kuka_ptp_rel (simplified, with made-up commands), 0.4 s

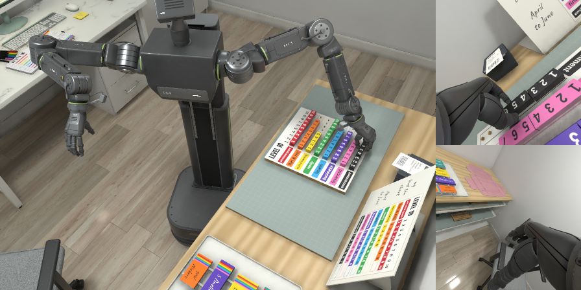R joints 144 76 -129 137 76 -72 63, 419 -259 1124, 0 0 -100, 100 0 0, 81, tips 13 -10 103, 18 89 104, 3 90 105, -11 90 102, -24 88 86. L joints 68 128 -123 98 30 -18 95, 80 695 870, 0 0 -100, -36 -93 0, 8, tips 13 -24 104, 13 -52 105, 6 -36 56, -8 -31 52, -17 -33 46. Torso joints 760. Base. Camera 1197 443 2099, -64 -19 -75, -21 97 -8

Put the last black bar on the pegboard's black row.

L: PTP_REL {A1 1.01, A2 -0.23, A3 -0.83, A4 -0.40, A5 -0.54, A6 -0.13, A7 0.16}
L: GRIP(0.0)
L: SET_thumb({thumb_x 0.0, thumb_y 6.4, thumb_z 1.2})
L: SET_index({index_x -0.9, index_y -6.6, index_z 1.4})
